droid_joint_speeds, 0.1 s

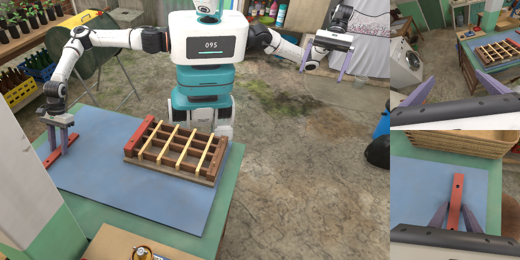R joints 94 107 -109 95 -99 55 18, 344 -658 888, 32 -16 -93, -44 -90 0, 46. L joints -5 62 65 123 -72 104 -8, 344 390 1192, 63 -44 -64, -57 -82 0, 128. Torso joints 393. Base. Camera 1147 -200 1701, -73 10 -68, 12 99 2

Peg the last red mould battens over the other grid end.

[0.00, 0.00, 0.00, -0.01, 0.01, 0.00, -0.02, 0.95, 0.00, 0.00, 0.00, 0.00, 0.00, 0.00, 0.00, 0.00, 0.000, 0.000, 0.000, 0.00]
